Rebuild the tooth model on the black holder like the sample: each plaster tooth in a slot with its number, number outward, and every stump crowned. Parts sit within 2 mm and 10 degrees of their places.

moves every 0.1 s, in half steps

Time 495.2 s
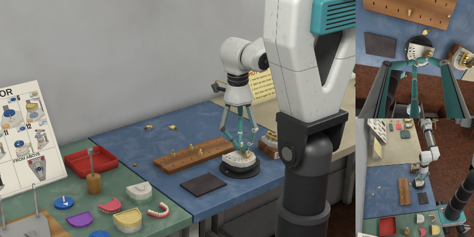C524 R544690625505600502593494537006t500497698i512505699m489506699e617585658

R514508495
hold
R502500497501496498500
hold
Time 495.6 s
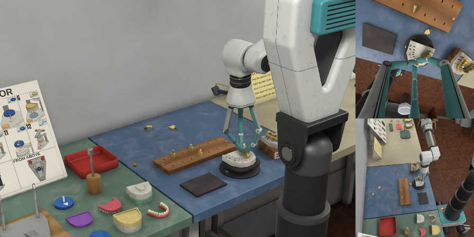C524 R545691625506600503589494544006t500497698i512505699m489506699e618585658

R500498497
R500498497500500500500
hold
hold
R498508499501500498500
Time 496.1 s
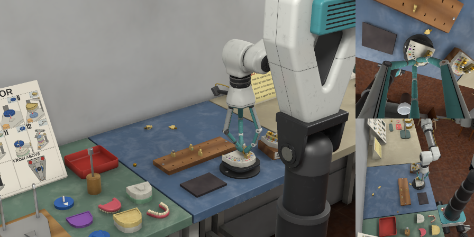C524 R545691625506600503589494545006t500497698i512505699m489506699e618585658

R498516499501500496500
R500520497m512496495
R500516497
R501510498i488499496
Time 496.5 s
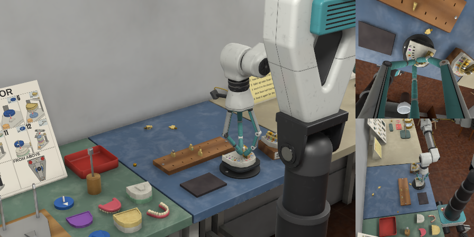C524 R545693625508600503589492545006t500497698i512505699m489506699e616586658

R504506501m512497496
R503504500i488498496
R503504500
R500502497
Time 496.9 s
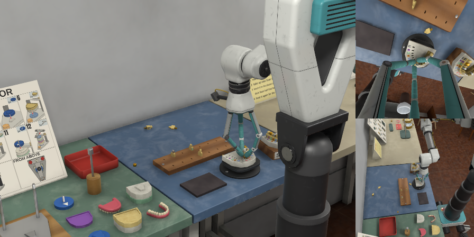C524 R546695625508600503589492545006t500497698i512506699m489506699e616587658

R500502497
hold
hold
Rm513498496
hold
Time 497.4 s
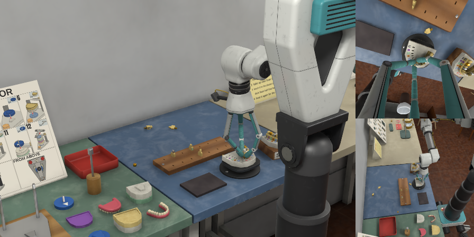C524 R546695625508600503589492545006t500497698i511505698m489506699e616587658

hold
R500498497
R500494497
hold
R498496499
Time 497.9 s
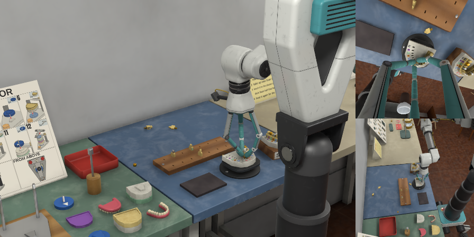C524 R546695625508600503589492545006t500497698i512506698m489506699e617587658

R498498499
R498500499
R498502499
R500502497
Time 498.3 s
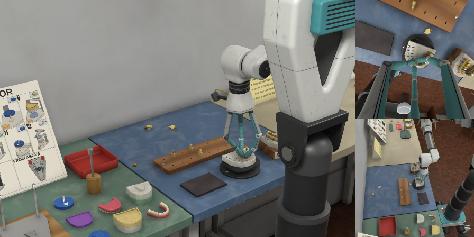C524 R546695626508600503589492545006t500497698i511506698m489506699e617587658

R500502497
hold
hold
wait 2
R500498497
